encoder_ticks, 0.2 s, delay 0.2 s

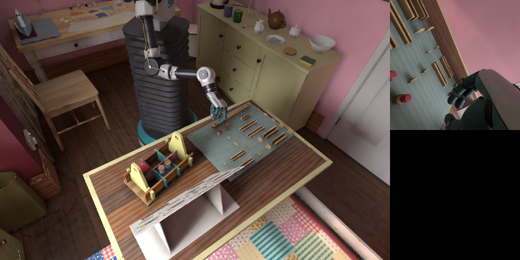R joints 11 25 89 -9 -65 16, 490 -493 138, -5 -41 -91, 94 -32 10, 15, tips 16 34 122, 23 63 124, 6 65 123, -10 40 64, -21 39 58. Torso joints 410. Base. Camera 624 -1317 966, -19 65 -74, 95 31 3
2178,2336,3056,1942,1303,2231,15,16,34,122,23,63,124,6,65,123,-10,40,64,-21,39,58,410,0,0,2048

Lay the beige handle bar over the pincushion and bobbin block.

2173,2284,3055,1996,1280,2367,31,15,24,125,23,70,126,6,70,126,-10,40,66,-21,39,60,410,0,0,2048
